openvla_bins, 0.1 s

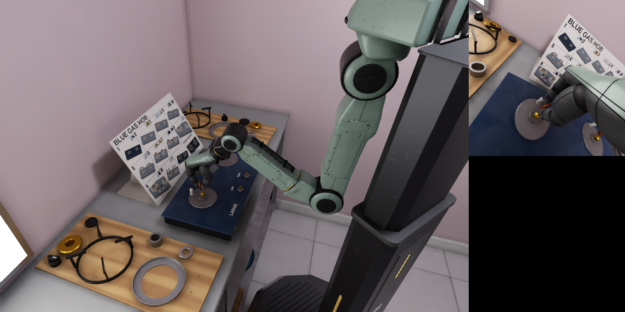R -122 99 1078, -2 80 60, -88 -30 37, 0, tips 19 42 148, 22 68 150, 8 54 76, -13 51 67. Base. Camera 865, 1 -80 -61

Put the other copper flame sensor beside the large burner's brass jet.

128 122 140 128 128 128 1 128 128 128 128 128 128 128 128 128 128 128 128 128 128 128
